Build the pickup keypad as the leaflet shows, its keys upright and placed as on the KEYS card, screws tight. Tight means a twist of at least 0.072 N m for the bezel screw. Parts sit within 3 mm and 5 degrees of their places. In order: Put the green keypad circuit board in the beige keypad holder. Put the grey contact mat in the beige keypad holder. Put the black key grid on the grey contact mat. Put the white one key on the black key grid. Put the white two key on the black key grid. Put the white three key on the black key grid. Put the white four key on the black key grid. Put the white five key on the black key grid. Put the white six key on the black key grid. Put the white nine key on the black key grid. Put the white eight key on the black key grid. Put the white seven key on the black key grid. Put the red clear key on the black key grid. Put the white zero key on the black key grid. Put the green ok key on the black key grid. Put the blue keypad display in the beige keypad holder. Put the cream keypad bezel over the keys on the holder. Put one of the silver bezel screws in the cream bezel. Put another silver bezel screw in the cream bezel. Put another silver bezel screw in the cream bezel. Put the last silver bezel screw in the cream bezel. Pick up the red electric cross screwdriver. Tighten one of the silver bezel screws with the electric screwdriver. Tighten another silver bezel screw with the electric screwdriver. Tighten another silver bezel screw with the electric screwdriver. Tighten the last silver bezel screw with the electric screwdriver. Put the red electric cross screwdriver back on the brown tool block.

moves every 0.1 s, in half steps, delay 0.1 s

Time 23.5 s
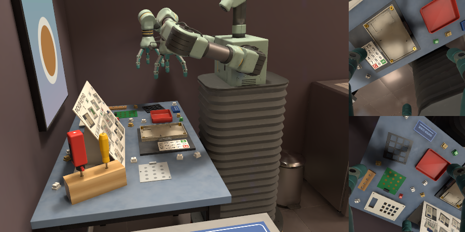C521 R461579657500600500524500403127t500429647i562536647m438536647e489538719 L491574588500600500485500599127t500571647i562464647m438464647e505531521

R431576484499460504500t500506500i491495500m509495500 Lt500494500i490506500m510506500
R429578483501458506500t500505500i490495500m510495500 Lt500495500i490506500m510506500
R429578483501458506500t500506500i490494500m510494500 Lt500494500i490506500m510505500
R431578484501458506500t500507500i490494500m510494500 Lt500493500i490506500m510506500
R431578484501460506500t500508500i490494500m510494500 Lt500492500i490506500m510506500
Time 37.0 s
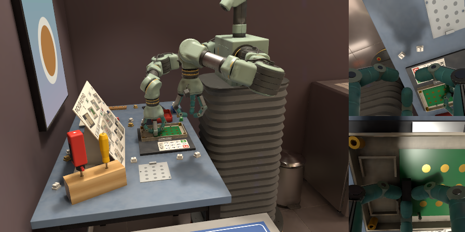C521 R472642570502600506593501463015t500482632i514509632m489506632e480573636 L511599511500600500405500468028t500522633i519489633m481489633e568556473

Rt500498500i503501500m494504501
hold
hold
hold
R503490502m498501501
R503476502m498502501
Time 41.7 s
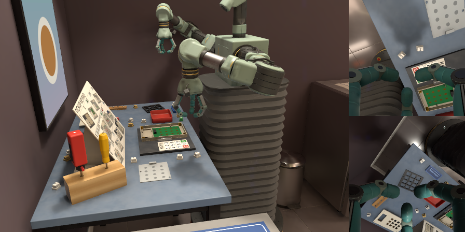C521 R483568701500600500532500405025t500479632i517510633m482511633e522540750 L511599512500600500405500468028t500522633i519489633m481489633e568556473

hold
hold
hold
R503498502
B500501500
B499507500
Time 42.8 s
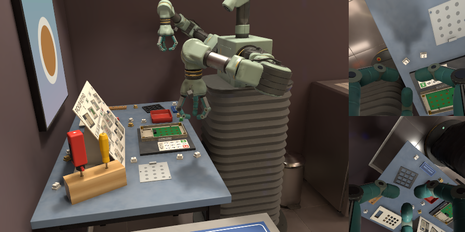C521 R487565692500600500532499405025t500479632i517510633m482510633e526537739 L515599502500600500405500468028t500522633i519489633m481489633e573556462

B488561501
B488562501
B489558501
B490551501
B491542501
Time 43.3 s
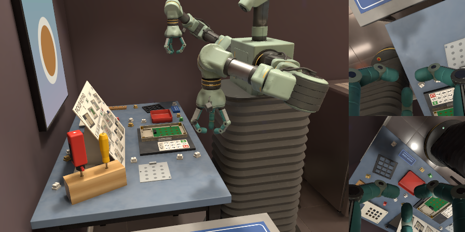C521 R498564660500600500532500405025t500479632i517510633m482510633e537538709 L526599471500600500405500467028t500522633i519489633m481489633e583556433

B494531500
B497518500
hold
hold
hold
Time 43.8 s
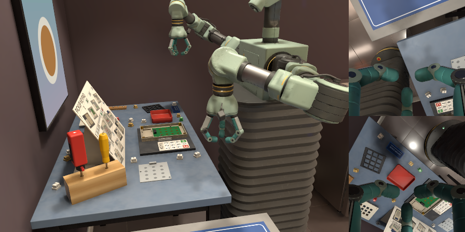C521 R502564646500600500532500405025t500479632i517510633m482510633e542538696 L531599457500600501406500467028t500522633i519489633m481489633e588556420

hold
hold
hold
hold
R502498501
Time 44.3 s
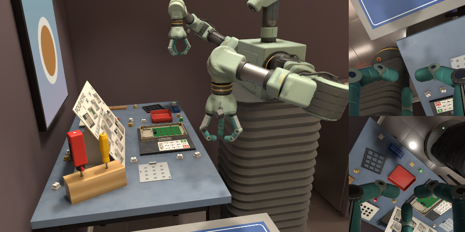C521 R502564647500600500532500405025t500479632i517510633m482510633e541538696 L531599458500600500406500467028t500522633i519489633m481489633e588556420

hold
hold
hold
hold
L486508513500492500500
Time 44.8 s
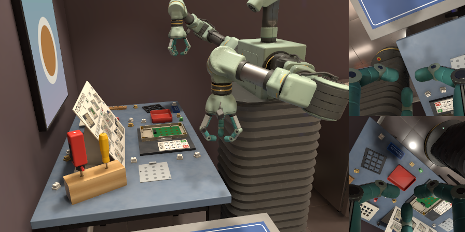C521 R502564648500600500532500405025t500479632i517510633m482510633e541538696 L531599458500600500406500467028t500522633i519489633m481489633e588556420

L465520529500484500500
L439534553500474500500
L420544566500466500500
L411552577500460500500
L406554581500458500500
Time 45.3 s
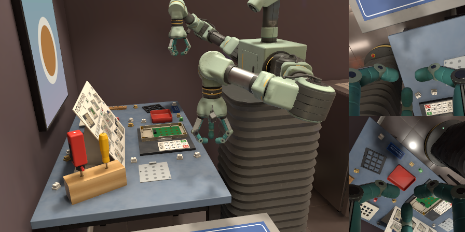C521 R502564647500600500532500405025t500479632i517510633m482510633e541538696 L523604465500600500410500456028t500522633i519489633m481489633e577558422

L406556581500456500500
L406554581501458503500
L406556581501458503500
L406556581501458503500
L406556581500456500500
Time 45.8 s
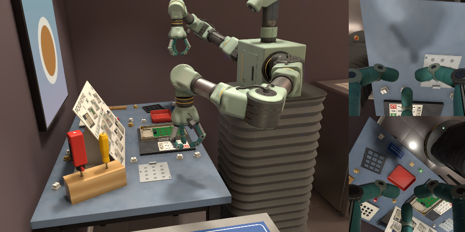C521 R502564648500600500532500405025t500479632i517510633m482510633e541538696 L503616481500600500428500431028t500522633i519489633m481489633e552566432

L406556581500456500500
L407554579499458502500
L409552576499460502500
L421544565501466503500
L440534551501472503500
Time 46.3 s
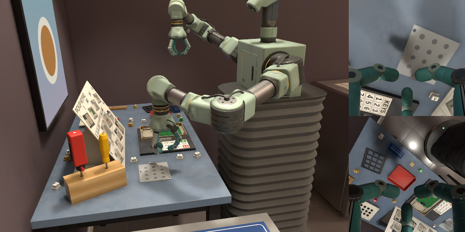C521 R502564648500600500532500405025t500479632i517510633m482510633e541538696 L481629500501600500455500411028t500522633i519489633m481489633e530577453

L467520531
hold
hold
L501498498
L501498498500500500500
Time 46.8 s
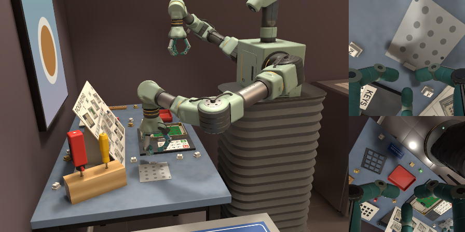C521 R502564648500600500532500405025t500479632i517510633m482510633e541538696 L475633506500600500464500407028t500522633i519489633m481489633e527579458

hold
L503498499
L503506499
L504520501
L504540501
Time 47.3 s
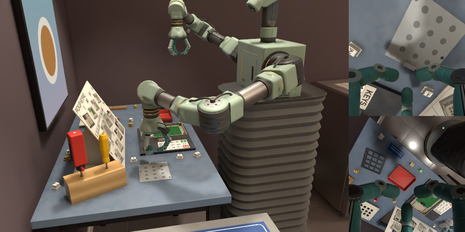C521 R502564648500600500532500405025t500479632i517510633m482510633e541538696 L474633506500600500464500407028t500522633i519489633m481489633e527579458

L503556499
L503560499
L503552499
L503534499
hold
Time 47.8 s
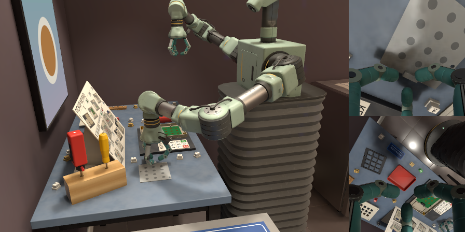C521 R502564648500600500532500405025t500479632i517510633m482510633e541538696 L475644506500600500464500407028t500522633i519489633m481489633e528585460

hold
hold
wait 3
L502498494
hold
hold
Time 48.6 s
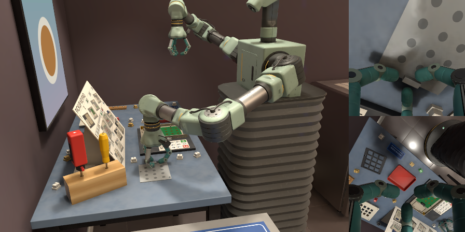C521 R502564648500600500532500405025t500479632i517510633m482510633e541538696 L475646506500600500464500407028t500522633i519489633m481489633e528587460

hold
hold
Lt500495500i495503500m505502500
hold
Lm505502500
Lt500496500i495503500m505503500
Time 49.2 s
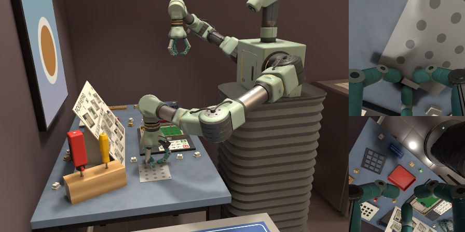C521 R502564648500600500532500405025t500479632i517510633m482510633e541538696 L475646505500600500464500407020t500518633i515491633m485491633e528587460

Lt500496500i495503500m505503500
Lt500496500i495503500m505503500
Lt500496500i500500499m500500499
Lt500498500
Lt500495496i491505493m509506493
Lt500489491i482510486m519511485
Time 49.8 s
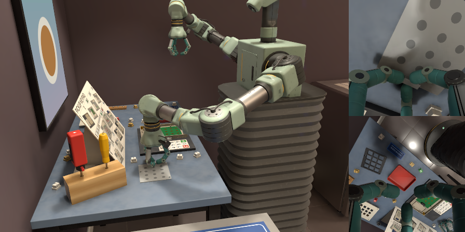C521 R502564648500600500532500405025t500479632i517510633m482510633e541538696 L475646505500600500464500407012t500513633i512493632m488492633e528587460

Lt500484486i477513479m525515477
L503498499t500483486i479511481
Li481511482m521517478
Li483509484
Li486507487m518519479
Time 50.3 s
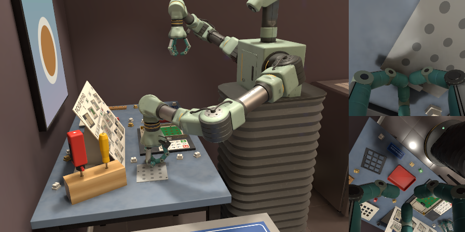C521 R502564648500600500532500405025t500479632i517510633m482510633e541538696 L475646505500600500464500407004t500512632i505498629m493490632e528587460

Lt500484489i484508486m517516483
Lt500486491i485508487m515515484
Lt500499504i500499505m499505503
Lm499506503
Lt500500502
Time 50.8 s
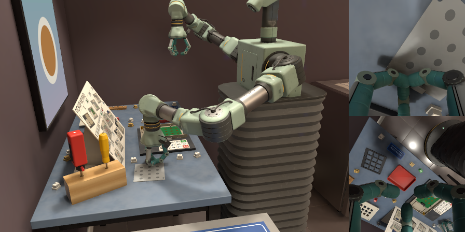C521 R502564648500600500532500405025t500479632i517510633m482510633e541538696 L475646506500600500464500407000t500510632i504499631m496492633e528586460

Lt500494495i493503495m507508493
Lt500488491i485507488m514512486
L502492497t500483486i479510480m520515478
L502472497t500486490i482508484m517513483
L504450498t500491494i486506490m512510489
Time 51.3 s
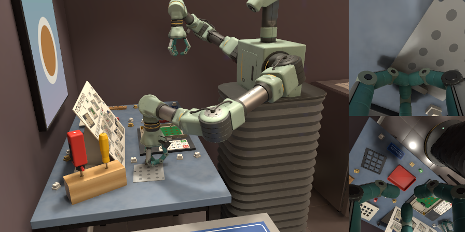C521 R502564648500600500532500405025t500479632i517510633m482510633e541538696 L475646505500600500464500407000t500509632i505500632m496495632e528587460

L503436499t500490493i486506488m513510488
L503442499t500488492i483507486m515511486
L503462499t500486490i481508483m517512483
Lt500485488i479509480m519513480
Lt500483486i478511477m521515477
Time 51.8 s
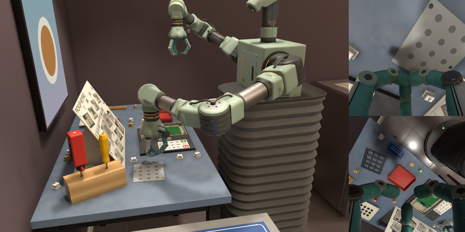C521 R502564648500600500532500405025t500479632i517510633m482510633e541538696 L475636505500600500464500407000t500508632i505499632m496495633e527580458

Li477511476m521515476
Lt500483486m521515476
hold
Rt500494505i505503505m495503504
Rt500480513i521512514m480512514
Rt500457516i535520516m465520515
Rt500452510i543524509m458524509
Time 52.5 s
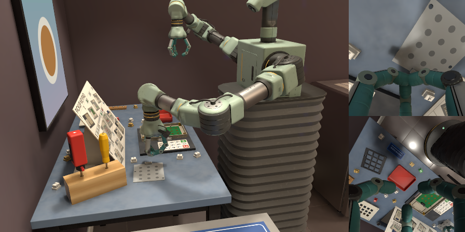C521 R502564648500600500532500405051t500467642i529517642m471517643e541538696 L475636505500600500464500407000t500508632i505500632m496495632e527580458

Rt500460502i536520501m465520501
Rt500478497
hold
Rm497502499
L501496498
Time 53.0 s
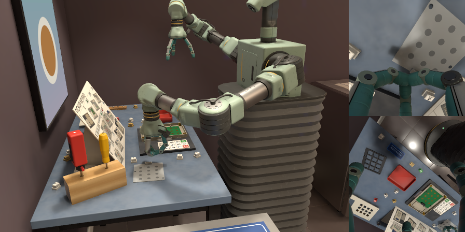C521 R502564648500600500532500405142t500419647i571540647m430540647e541538696 L475636505500600500464500407000t500508632i505500632m496495632e527580458

Rt500499500 L501484498t500489490i483507483m515511483
L501470498t500502497i499498495m499502495
L497466498t500512501i512491500m487495499
L491474499500504500500t500514503i514489502m485494501
L482494498500508500500t500510502i512491503
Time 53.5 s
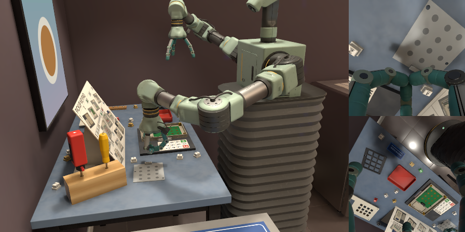C521 R502564648500600500532500405142t500418647i571541647m429541647e541538696 L474632505500600500464500407009t500515632i510496630m491494630e527578458

L477508499500510500500
L480514498
L489508498502504501500
L498502499
hold
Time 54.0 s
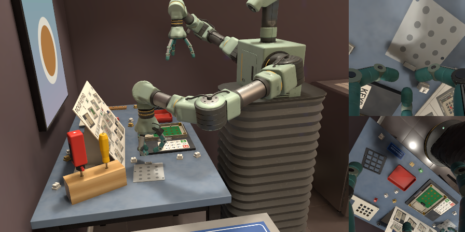C521 R502564648500600500532500405142t500418647i571541647m429541647e541538696 L470633505500600500459500409028t500522633i519489633m481489633e525577461

hold
L503512499500500500500
L503530499
L503550499
L503560499
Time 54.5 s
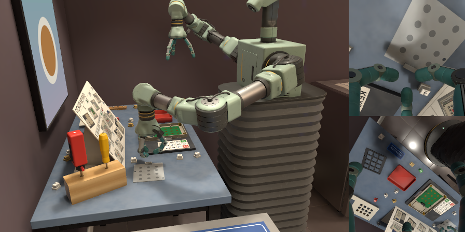C521 R502564648500600500532500405142t500418647i571541647m429541647e541538696 L470636506500600500459500409028t500522633i519489633m481489633e525579461

L503556499
L503542499
L503524499
hold
hold
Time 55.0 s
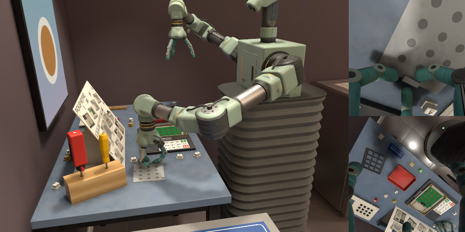C521 R502564648500600500532500405142t500418647i571541647m429541647e541538696 L470646506500600500459500409028t500522633i519489633m481489633e526585462

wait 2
Lt500494500i496503500m504503500
hold
Li495502500m504503500
Lt500496500i495502500m505502500
Lt500496500i495502500m505502500
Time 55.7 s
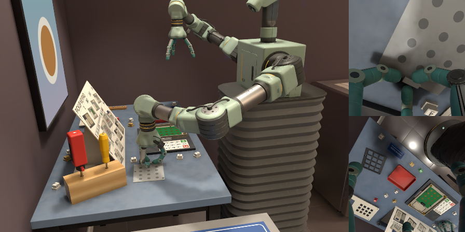C521 R502564648500600500532500405142t500418647i571541647m429541647e541538696 L470646506500600500459500409019t500516633i515491633m485492633e526585462

Lt500496500i496503500m505502500
Lt500502500i496503500m505503500
Lt500497498i495503497m504503497
Lt500490493i487508489m513508489
Lt500483487i481511481m519512480
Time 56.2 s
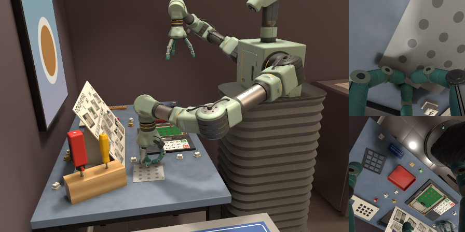C521 R502564648500600500532500405142t500418647i571541647m429541647e541538696 L470646506500600500459500409010t500515633i510494633m490494633e526585462

Lt500481485i480511479m521514477
Lt500482486i481511482
Li483510483
Li485509486m519517478
L502488497t500485489i491505493m516516482
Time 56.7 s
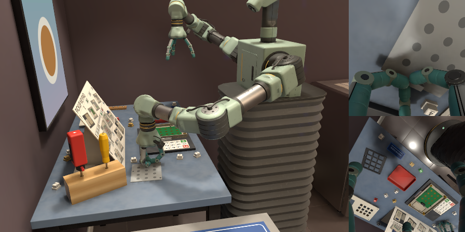C521 R502564648500600500532500405142t500418647i571541647m429541647e541538696 L470646506500600500459500409005t500513632i504497628m491491632e526585462

L502468497t500485488m516517481
L502450497
L503438499t500487490i495503497m512516485
L503444499i495502497
Lt500487489m512517484
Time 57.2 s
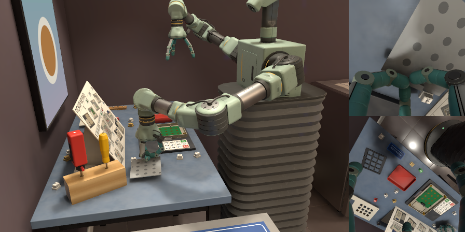C521 R502564648500600500532500405142t500418647i571541647m429541647e541538696 L470639506500600500459500409004t500513633i504498628m491491632e526581461

L503482499i495502498
hold
Lt500486489i496501499m512518484
hold
Rt500504500i496498500m503498500 L503496499500502500500
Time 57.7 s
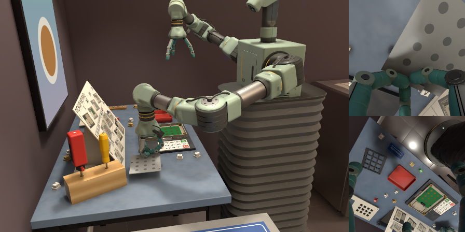C521 R502564648500600500532500405142t500418647i571541647m429541647e541538696 L470635506500600500459500409004t500513633i504498629m491491632e525579461

Rt500512500i490494500m510494500 L505490506500506500500t500486488i497500499m512519483
Rt500512500 L512482518500512500500
Rt500510499i491495499m509495499 L525482544502528501500
Rt500507500i492496499m509495499 L538486572501544503500t500485487i498499500m512520482
Rt500505500i491495500m509495500 L551492596501560503500e480506532
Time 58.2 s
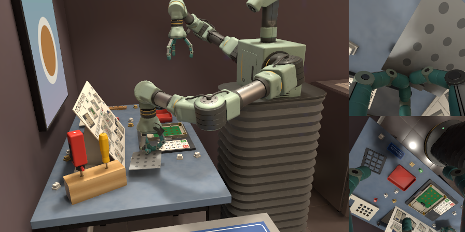C521 R502564648500600500532500405120t500432647i559534647m441534647e541538696 L472633510500600501450501413005t500513633i504498629m491491632e524578461

Rt500505500i490495500m510494500 L556494609501568503500
Rt500506500i490494500m510494500 L559494616501572503500
Rt500507500i490495500m510494500 L559494616501574503500i499499500
Rt500508500i490494500m510494500 L559492616501574503500
Rt500508500i490494500m510494500 L559494616502574504500
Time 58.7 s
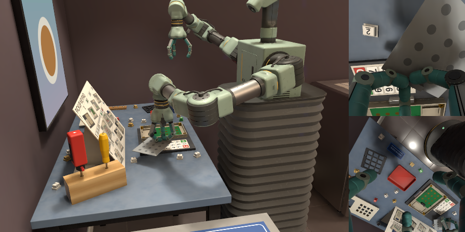C521 R502564648500600500532500405092t500441647i545526647m456526647e541538696 L484633533498600501415499447005t500513633i505497630m492491632e520578469

Rt500508500i490494500m510494500 L560494617502574504500
Rt500509500i490494500m510494500 L560494617502574504500
Rt500509500i495497500m505497500 L560494617499574504500t500485486i499500500
Rt500512500i495497500m505497500 L559492616499572504500
Rt500512500 L556494609499568504500
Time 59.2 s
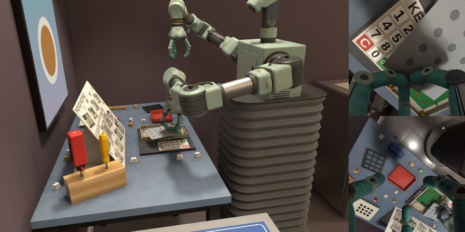C521 R502564648500600500532500405062t500456647i532518647m468518647e541538696 L497632560496600503400496504005t500513632i506496630m493491631e512575489

Rt500502499i496498499m504498499 L549498595501560503500
Rt500505498i490494497m510494497 L537510567501542503500
Rt500502499i498499499m502499499 L522520539502526501500
Rt500509499i492496498m507496498 L510518514i497501499m508521484
Rt500501501i505503501m495503501 L505510503502504501500
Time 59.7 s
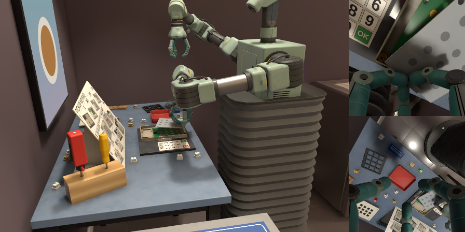C521 R502564648500600500532500405046t500464645i525515645m475514645e541538696 L504634574496600504406495532005t500513631i507496631m494491631e510574501

Rt500501501
Rm494503502
hold
hold
hold
